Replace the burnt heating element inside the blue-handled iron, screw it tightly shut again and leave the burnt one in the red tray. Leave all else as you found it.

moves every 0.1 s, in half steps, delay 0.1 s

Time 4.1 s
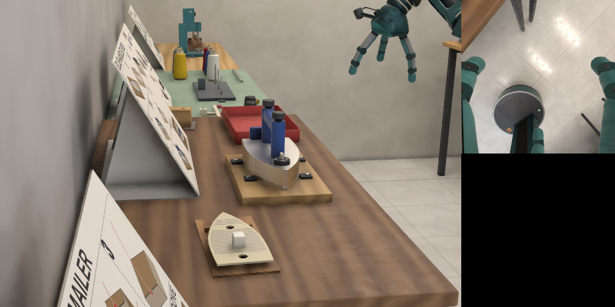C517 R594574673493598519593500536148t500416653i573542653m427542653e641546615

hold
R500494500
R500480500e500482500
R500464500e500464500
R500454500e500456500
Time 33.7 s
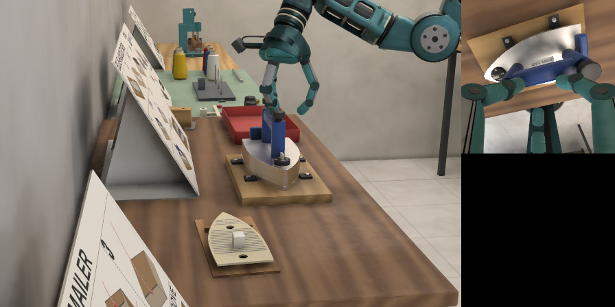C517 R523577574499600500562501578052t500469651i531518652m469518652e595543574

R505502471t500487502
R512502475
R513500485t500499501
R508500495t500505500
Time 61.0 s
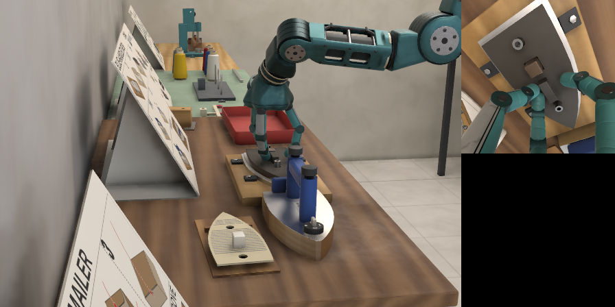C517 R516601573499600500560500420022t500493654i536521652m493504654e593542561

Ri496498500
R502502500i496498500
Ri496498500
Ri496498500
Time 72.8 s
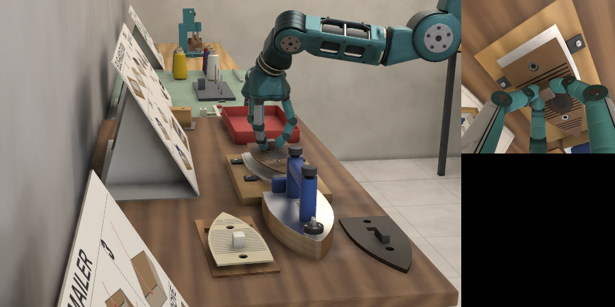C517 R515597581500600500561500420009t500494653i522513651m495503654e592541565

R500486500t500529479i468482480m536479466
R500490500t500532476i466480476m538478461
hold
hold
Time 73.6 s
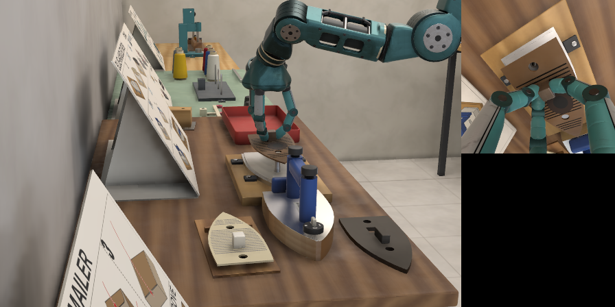C517 R516593583500600499560500420008t500495653i522513651m495503653e592541565

R532476559500506500500
R539474577498508500500
R544472588498510502500
R549474594500512502500
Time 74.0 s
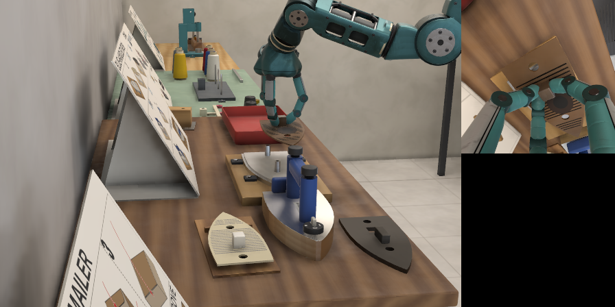C517 R523587597499600499556500417008t500495653i522513651m495503653e596544571

R549478596500512500500
R551482596500512500500
R551486596500512500500
R549490598500512500500
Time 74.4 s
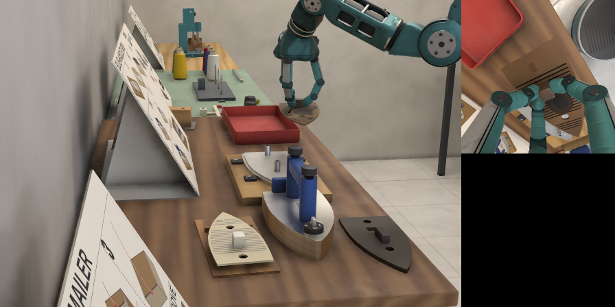C517 R534583618498600499548500412008t500495653i522513651m495503653e602546579

R549492598500512502500
R549494596500512502500
R549498596500512502500t500530478i468482479m536479465
R549502598500512502500t500524484i475486486m530482474
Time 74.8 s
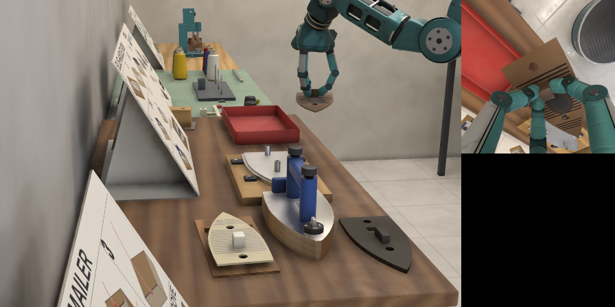C517 R545581639496600498540500408008t500495653i522513651m495503653e606545588

R551508598500512500500t500525483i474485485m531482473
R551512596500510502500t500528480i470483481m534480468
R547514592502508502500t500531478i467481478m537479464
R542516580502508502500t500532476i466480476m538478461
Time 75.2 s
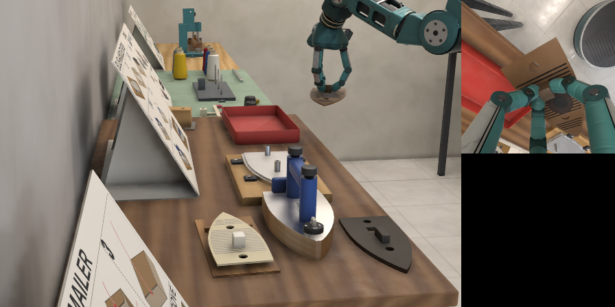C517 R556584661495600498532500405008t500495653i522513651m495503654e609543598

R534516567502508502500
R524512546
R515508527
R507504511t500530478i468482479m536479465
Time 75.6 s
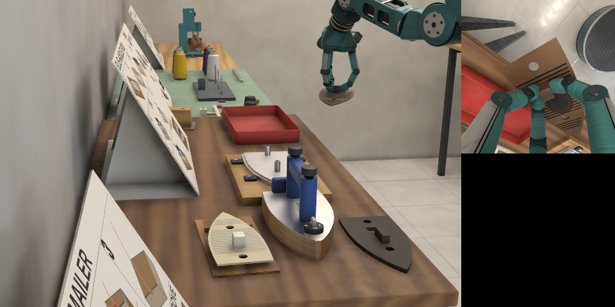C517 R563587674494600499528500404008t500495653i522513651m495503653e611540605

Rt500524484i475486486m530482474
Rm530483475
hold
B501500500
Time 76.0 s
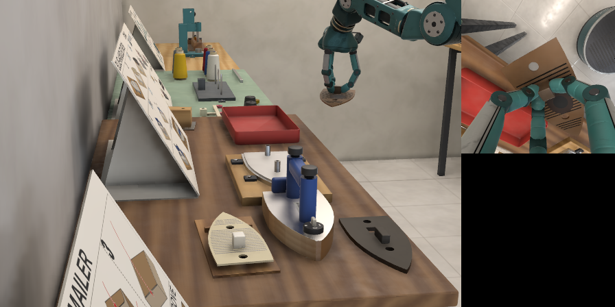C517 R564587675494600499528501404008t500494653i522513651m495503654e611539606

B508500500
B520500500
B534500500
B545500499
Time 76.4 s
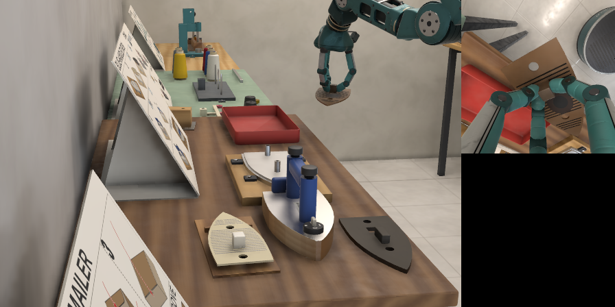C517 R559586675493600499528501404008t500494653i522513651m495503654e607539606

B554500499
Rt500527482i472484483m533481470 B558500499
Rt500529479i469482480m536479466 B560500500
Rt500532476i466480476m538478461 B557500500
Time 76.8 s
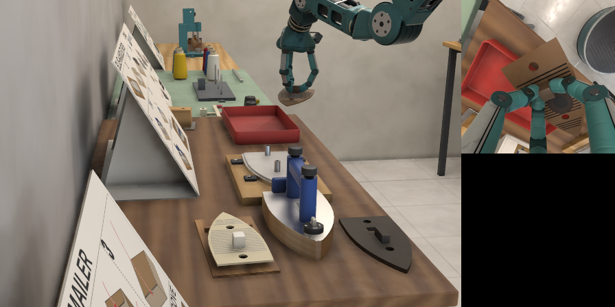C517 R534587678494600499528501404008t500494653i522513651m495503654e585540608

Rt500530478i468482479m536479465 B550500500
Rt500524484i475485486m530482474 B541500499
Ri476486487m530483475 B529500499
B515500500
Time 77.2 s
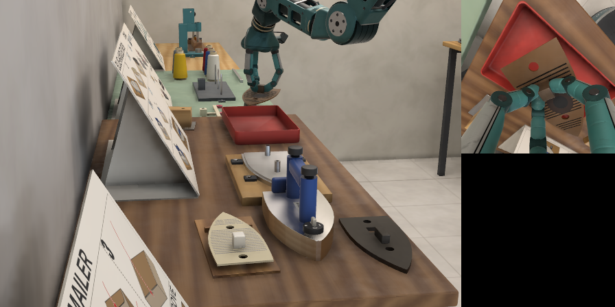C517 R513588679495600499528501404008t500494653i522513651m495503654e563539610

Rt500525483i474485485m531482473
Rt500528480i470483481m534480468
Rt500530478i467481478m537479464
Rt500532476i466480476m538478461
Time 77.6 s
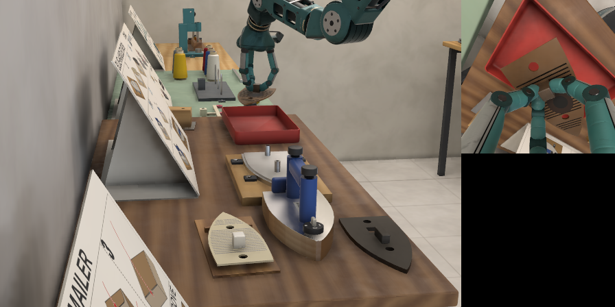C517 R512587680494600499528501404008t500495653i522513651m495503654e559539611

hold
hold
hold
hold
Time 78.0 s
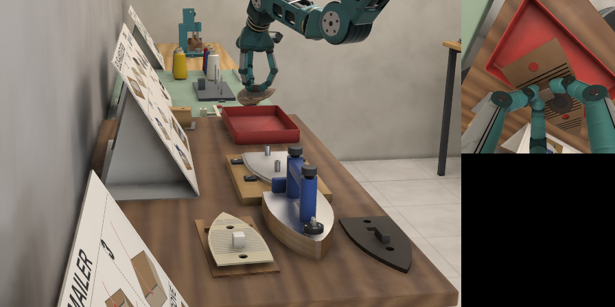C517 R511587680494600499528501404008t500495653i522513651m495503653e559539611

hold
R500502500
R496510498
R496520498
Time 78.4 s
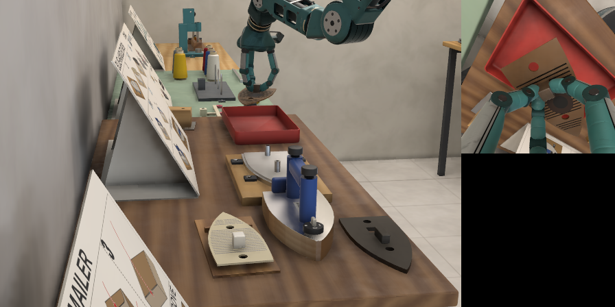C517 R512588680494600499528501404008t500495653i522513651m495503653e559539611

R496530498
R496534498
R498530498t500529478i468482479m536479465
R498522498t500524484i475486486m530482474
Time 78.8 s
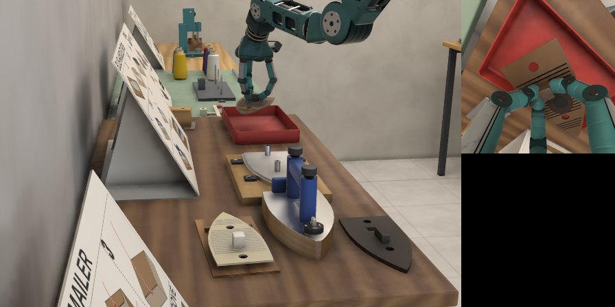C517 R511594679494600499528501404008t500495653i522513651m495503653e559540610

R498512498m530483475
R498504498
hold
hold
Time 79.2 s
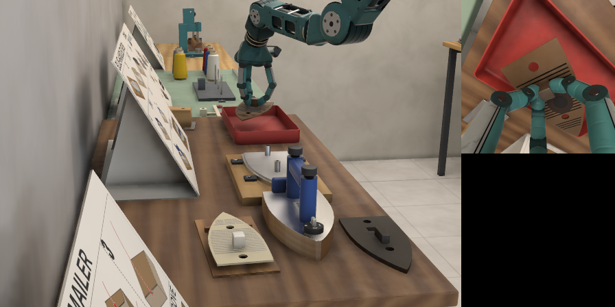C517 R510597679494600499528501404008t500495653i522513651m495503654e559540610

R504504500
R506514499
R506528499
R506536499
R506538499
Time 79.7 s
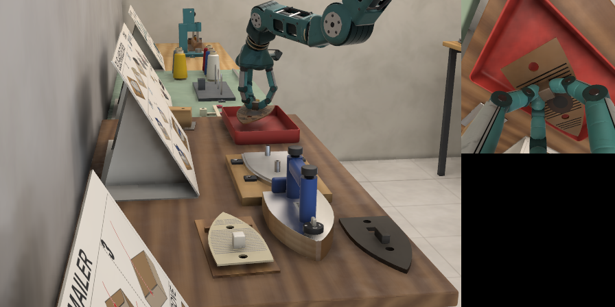C517 R511600679494600499528501404008t500495653i522513651m495503654e559540610

R502536500
R500528500
R500518500
R500510500500500500500
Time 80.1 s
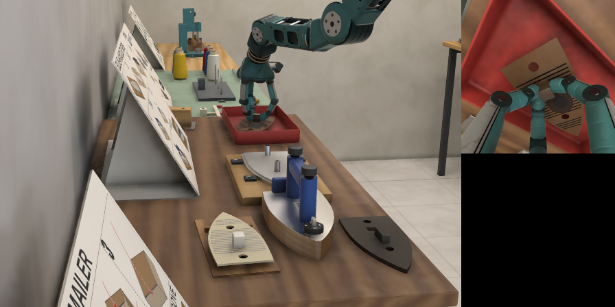C517 R512608679494600499528501404008t500495653i522513651m495503654e559540610

R500504500
hold
hold
Rt500495500i511506500m497502499
Ri510506499
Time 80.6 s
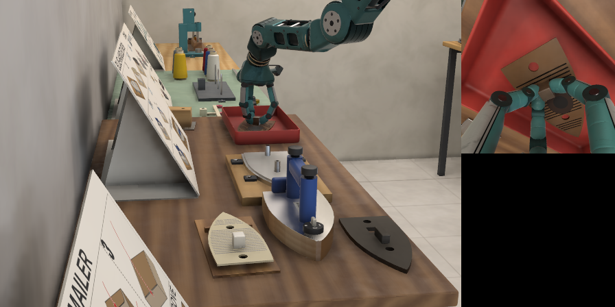C517 R512609679494600499528501404009t500494653i522513651m495503654e559539611

Ri509505498
Ri512507500
R500500500i508505502
Ri504502502
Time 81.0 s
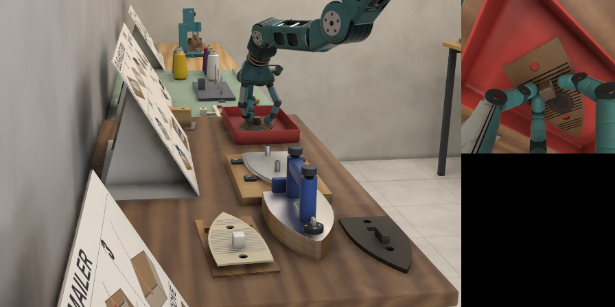C517 R512609679494600499528501404024t500490653i535520650m492505653e559539611

Ri500500502
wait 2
Ri499499501
R498496500i498499500
R496486500
R494476497i499500500
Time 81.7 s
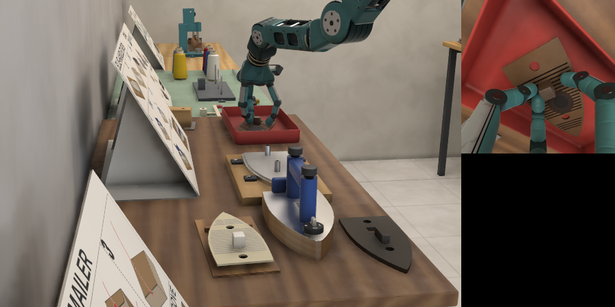C517 R512609679494600499528501404025t500490653i537521653m492505653e559539611

R492466483504502504500
R487458465509504511500i501500500
R478460440516506519500
R474462418520510524500
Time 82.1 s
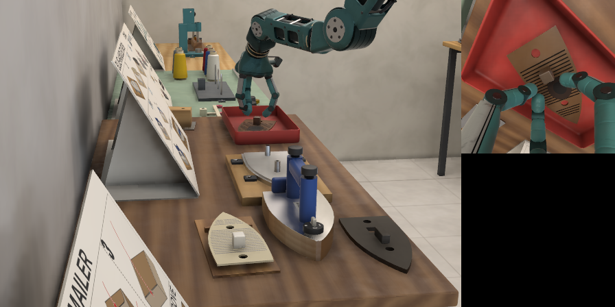C517 R509602676490599503526505404025t500490653i536521653m492505653e561544605

R469468402521514530500
R466474395519518534500
R464478391514522539500
R464480391506526542500
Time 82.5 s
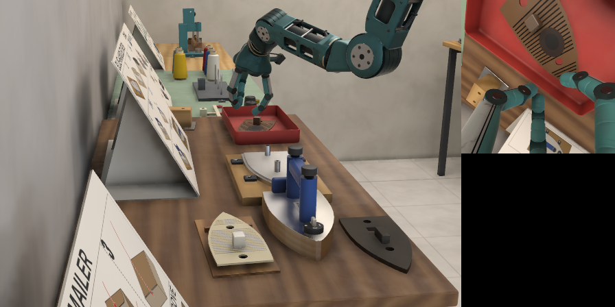C517 R502594656470593520513525404025t500490653i537521653m492505653e571554585

R468484391496528545500
R469486388488528547500
R469486388478528546500
R471488388470530545500
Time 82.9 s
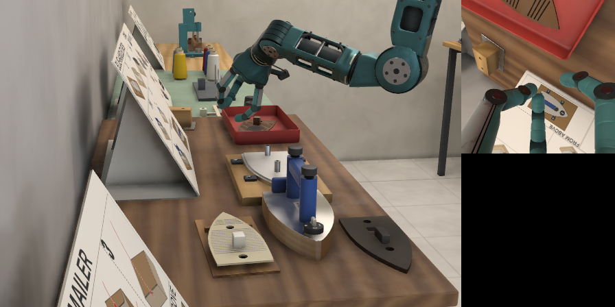C517 R494590632446579529484524404025t500490653i537521653m492505653e582558572

R476490390460530544500
R478490390452530543500
R479492387441528538500
R483494387435528530500
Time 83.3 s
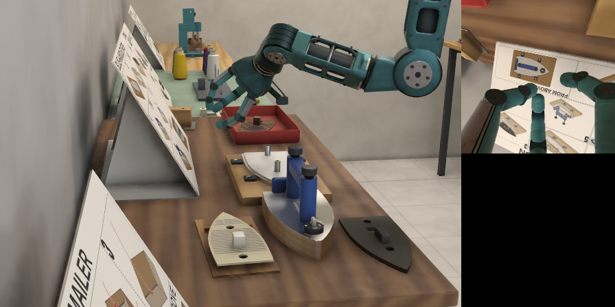C517 R488586608428565524459488410025t500490653i537521653m492505653e587558568

R487496387430528523500
R489498387425526517500
R491498386421526509500
R495498384418526502500
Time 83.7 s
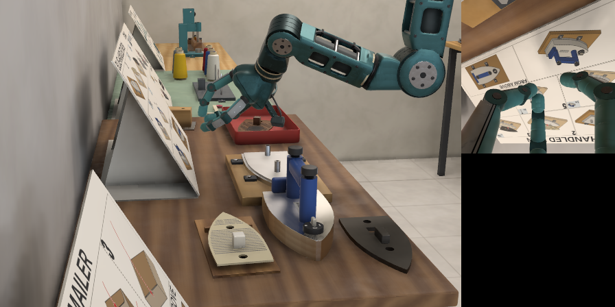C517 R485585583419558510449439439025t500490653i537521653m492505653e586558568

R501500383419528492500
R505502383420528483500
R507504385425528475500
R511504384433530466500
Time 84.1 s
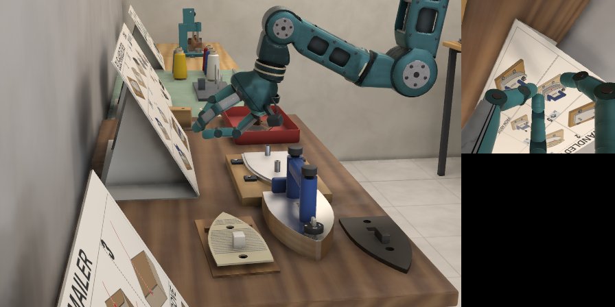C517 R485585557421562493439421496025t500490653i537521653m492505653e582558567

R515506386440530459500
R517508386448532455500
R521510385459532450500
R524512387471532448500
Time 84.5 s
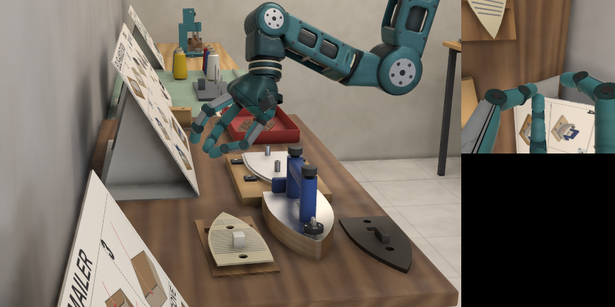C517 R489587532438576481426450544025t500490653i537521653m492505653e573556564

R526514387483530447500
R528516387493528448500
R528520389503526449500
R528524391512522453500
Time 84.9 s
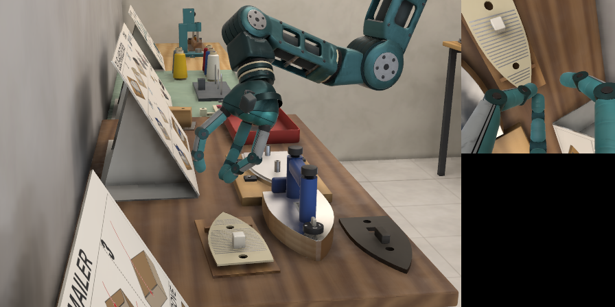C517 R496591507466592482427486567025t500490653i537521653m492505653e561552555

R525524403516514460500
R521522422515510468500
R515516446512506477500
R509508469507504487500
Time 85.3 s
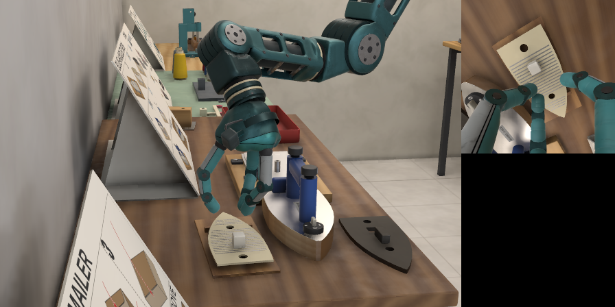C517 R502597487494600497434499575025t500490653i537521653m492505653e549541539

R505502486502502496500
hold
hold
hold
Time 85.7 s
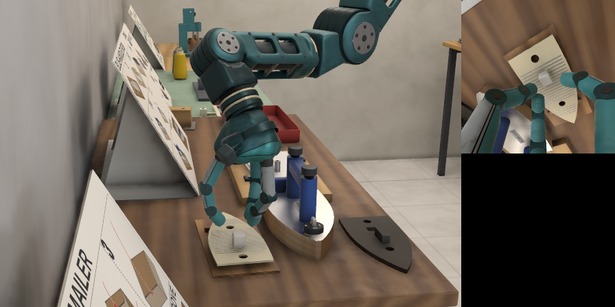C517 R504598483500600500435500576025t500490653i537521653m492505653e546537535

R502514502t500503500i497498500m503498500
R504526502t500506500i495497500m505497500
R504528502
R500528500i495497500
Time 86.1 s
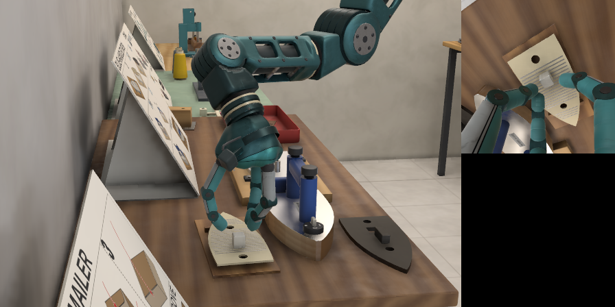C517 R504601483500600500435500576021t500492653i534520653m493504653e546538535

R498522500i495497500
R496516498i495497500
R496510498500500500500i495497500
R496504500i495497500
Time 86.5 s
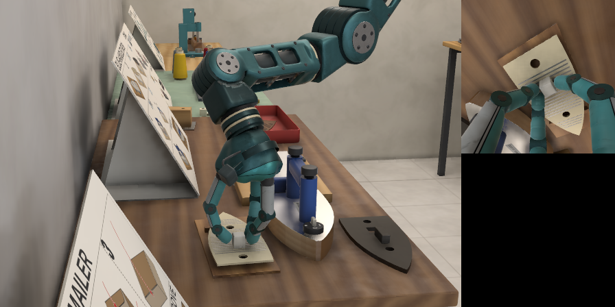C517 R504606483500600500435500576015t500493654i528516653m493504654e545537534

R498502500i495497500
Ri498499500
Rt500515492i485492493m518490488
Rt500525484i472484484m530483476
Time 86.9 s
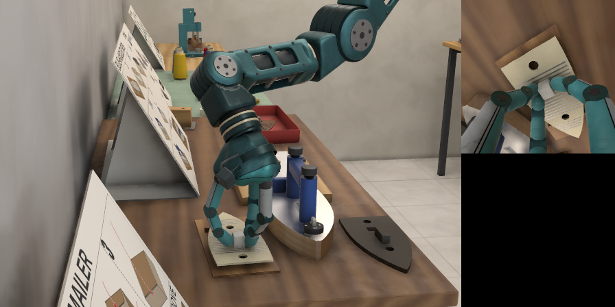C517 R503606483500600500435500576012t500493654i525514653m493504654e545536534

Rt500525483i472484483m530483474
Ri473485485m530483475
Rt500524484
Ri474485485
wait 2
R500496500
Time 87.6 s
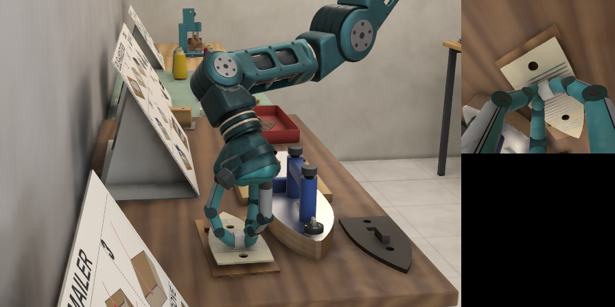C517 R503606483500600500435500576009t500494653i522513652m495503653e545536534

R500490500
R500482500
R500478502
R500476502
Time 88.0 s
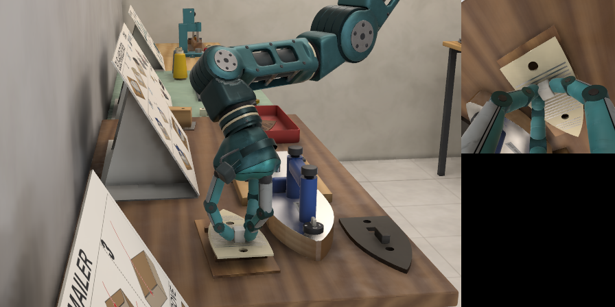C517 R503604483500600500435500576009t500494653i522513652m495503653e545537534

R500476500
R500480500t500527482i471483482m533481471
R500488500t500529479i467481478m535480466
Rt500532476i464479475m538478462
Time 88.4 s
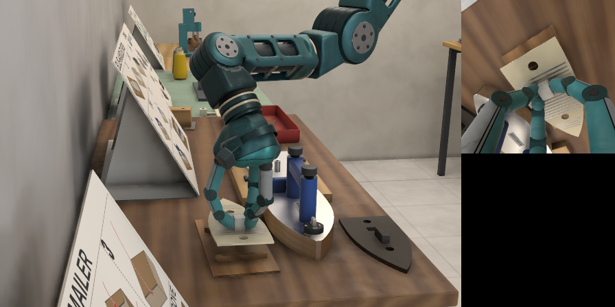C517 R503599483500600500435500576008t500494653i522513651m495503653e545537535

hold
R500498500i465480475
hold
R498498500
R490494499497494506500
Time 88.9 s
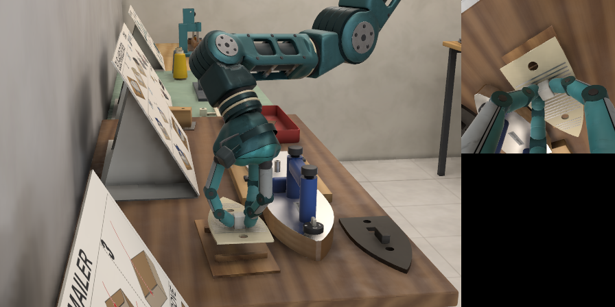C517 R503599483500600500435500576008t500495653i522513651m495503653e545537535

R478486498491486513500
R464476501486472523500
R450466505483460536500
R445460515482448548500
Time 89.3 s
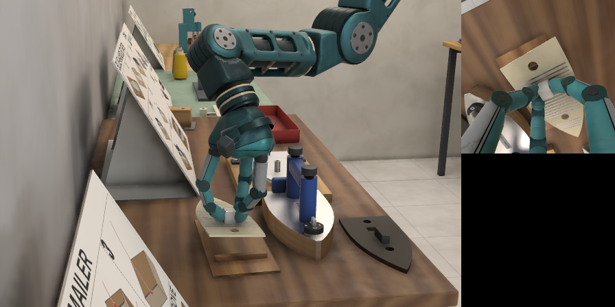C517 R498596483490599493427498568008t500495653i522513651m495503653e545538536

R444458527487442555500
R452458543496440561500
R461460554506440562500
R470464565518442563500t500529479i468481479m535480467
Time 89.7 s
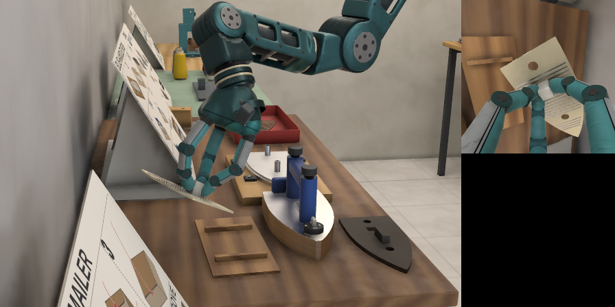C517 R485586488459587473411469534008t500495653i522513651m495503653e549543542

R475466573528446562500t500532476i465480475m538478462
R479468580538450559500
R484470584547454556500
R487472592557456549500
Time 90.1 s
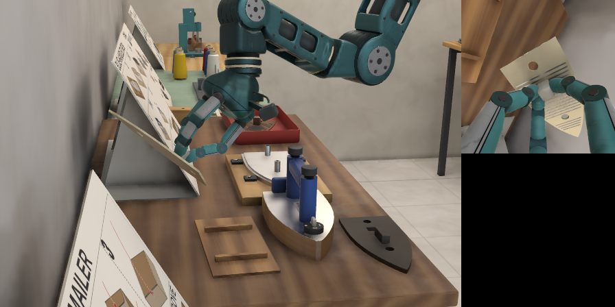C517 R479578504436569465430429489008t500495653i522513651m495503653e558550550

R489474595564458542500
R489476599571460531500
R492478603574460521500
R494482603575460509500
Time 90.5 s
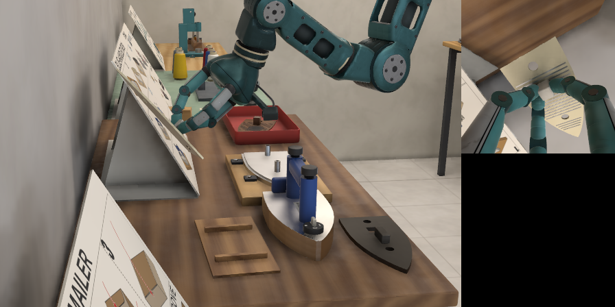C517 R477572525427562472466431437008t500495653i522513651m495503653e566554555

R496486603574458499500
R495488601569458487500
R495492599564458480500
R495494595556454471500
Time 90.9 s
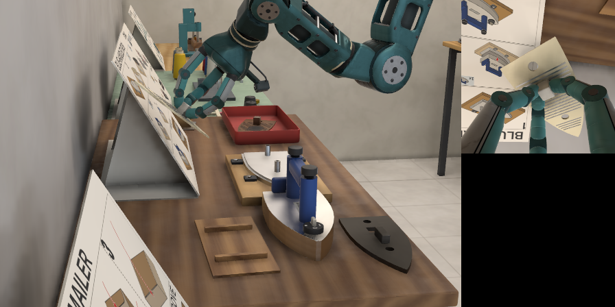C517 R476569548435574486493475403008t500495653i522513651m495503653e567554559

R495498593549452463500
R494504589538450456500
R496508587528448451500
R497508579518452452500
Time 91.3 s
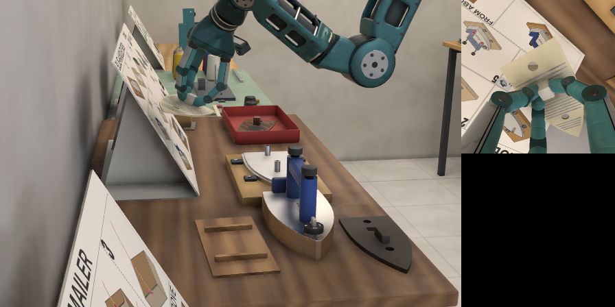C517 R476569569461592496528508404008t500495653i522513651m495503653e559552563

R498510566512460457500
R498508546507472469500
R498504526502482482500
R501502512501490492500t500530479i467481478m536479466
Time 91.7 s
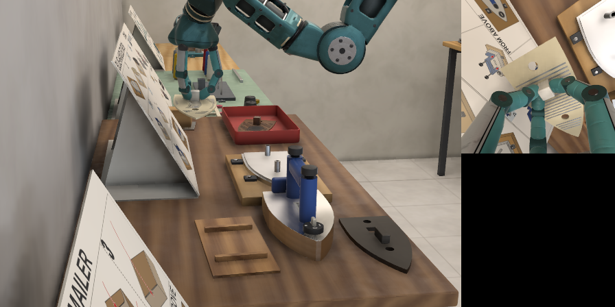C517 R476572583493600498557502418008t500495653i522513651m495503653e548547569

R502500502t500524484i474485485m530483475
Rm529483475
hold
Ri474485485 B499500500
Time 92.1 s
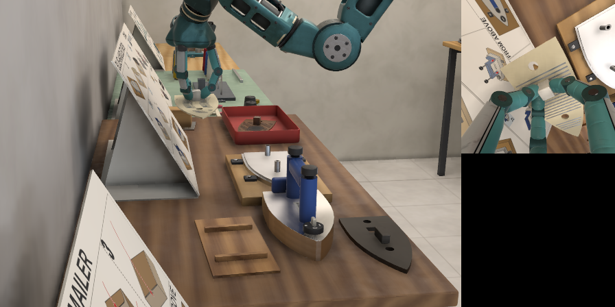C517 R477572585497600498561500421008t500494653i522513651m495503653e547546569

B491500500
B477500500
B463500500
B452500500
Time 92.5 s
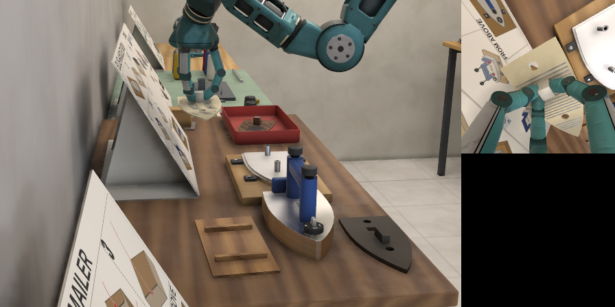C517 R480573584498600498561500421008t500494653i522513651m495503653e552546569

B446500500
B446500500
B452500500
B464500500
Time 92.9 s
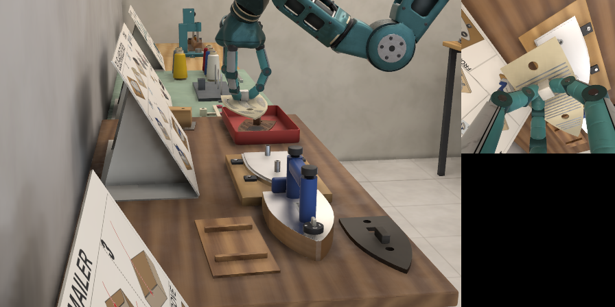C517 R504572582497600498561501421008t500494653i522513651m495503653e574546567

Rt500527482i471483482m533481471 B479500500
Rt500531477i466480476m537479464
Rt500532476i465480475m538478462
hold
